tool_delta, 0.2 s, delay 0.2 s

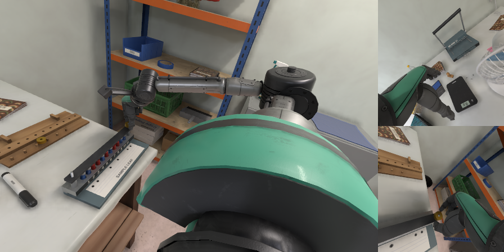R -134 383 526, 0 100 2, -51 -1 86, 18, tips 15 24 124, 15 70 125, 7 44 74, -10 41 64, -22 40 59. L -469 90 -188, 0 100 0, 95 0 -32, 96, tips 15 12 123, 21 -106 124, 4 -106 125, -13 -107 122, -28 -104 102. Base. Head -72 30. Camera 1222, 12 55 83, 98 -22 0

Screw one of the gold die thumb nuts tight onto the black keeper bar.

R500500500501501465499t499499500i500500500m500500500r500500501l501499501 L500500500 B500500500 E500500
